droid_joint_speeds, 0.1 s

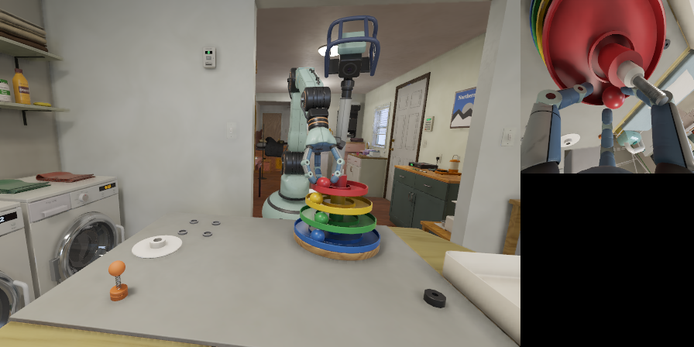R joints -6 -6 113 2 42 1, 440 57 197, 35 8 -93, 93 4 36, 47, tips 0 -32 146, 27 16 147, -27 16 147. Torso joints 202. Base. Camera 1110 -45 321, -98 -11 -17, -12 99 2

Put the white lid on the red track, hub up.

[0.08, -0.14, -0.22, 0.04, 0.36, -0.09, 0.54, 0.000, 0.000, 0.000, 0.000, 0.000, 0.000, 0.000, 0.000, 0.000, 0.000, 0.000, 0.000, 0.00]
